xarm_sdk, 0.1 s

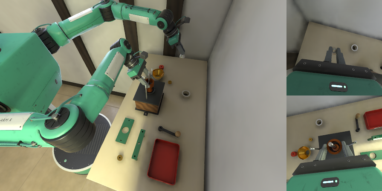R 654 78 985, 56 -13 -82, -22 -97 0, 50. L 845 302 1003, 56 -10 -82, -16 -99 1, 15. Base. Camera 688 -379 1474, -9 60 -80, 100 7 -6
right.set_servo_cartesian([654.2, 77.6, 984.6, 179.8, -35.2, -12.8])
right.set_gripper_position(389)
left.set_servo_cartesian([845.0, 301.5, 1003.4, 179.1, -34.6, -8.9])
left.set_gripper_position(115)
base.move(0.0, 0.0, 0.0)

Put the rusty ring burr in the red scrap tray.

right.set_servo_cartesian([654.5, 77.4, 1032.6, 179.7, -35.2, -12.9])
right.set_gripper_position(312)
left.set_servo_cartesian([844.8, 301.5, 1003.7, 179.2, -34.7, -8.9])
left.set_gripper_position(0)
